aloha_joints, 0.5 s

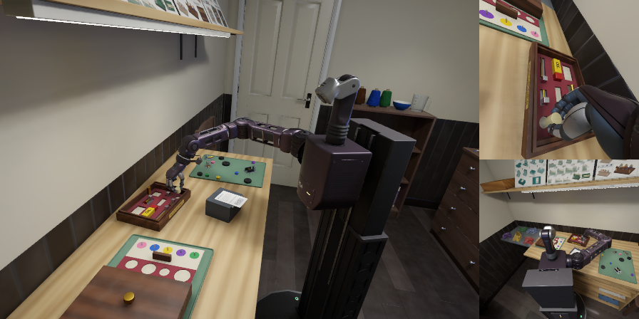R joints 86 60 -97 84 88 -53 3, 552 -297 59, -16 -6 -99, 91 37 -17, 15, tips 13 25 105, 21 53 106, 5 53 105, -8 35 49, -18 35 44. Torso joints 651. Base. Camera 566 743 669, -24 -88 -41, -97 22 8
[1.509, 1.043, -1.691, 1.475, 1.530, -0.920, 0.056, 0.19, 0.013, 0.025, 0.105, 0.021, 0.053, 0.106, 0.005, 0.053, 0.105, -0.008, 0.035, 0.049, -0.018, 0.035, 0.044, 0.651, 0.000, 0.000, 0.000]

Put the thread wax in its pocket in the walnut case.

[1.469, 1.029, -1.693, 1.458, 1.518, -0.878, 0.044, 0.01, 0.014, 0.033, 0.103, 0.019, 0.046, 0.104, 0.005, 0.050, 0.104, -0.008, 0.035, 0.049, -0.018, 0.035, 0.044, 0.651, 0.000, 0.000, 0.000]
